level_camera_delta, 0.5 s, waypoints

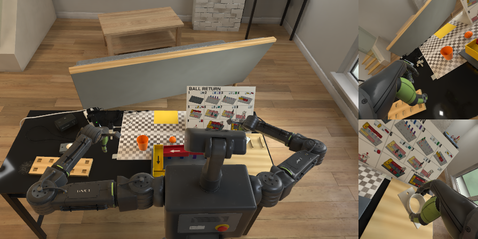R 394 1101 980, 0 100 -2, 16 2 99, 49, tips 15 12 124, 24 76 125, 7 77 125, -10 42 56, -22 41 51. L -306 1015 814, 0 100 1, 4 1 -100, 36, tips 15 -11 124, 15 -82 125, 6 -43 74, -10 -40 66, -21 -39 59. Base. Camera 1247, 3 71 70, 100 -5 0

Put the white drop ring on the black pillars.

R389445453500565500485t501519497i499491498m500490497r500502499l500501499 L500501500501501500499t500500500i500500500m500500500r500500500l500500500 B500500500
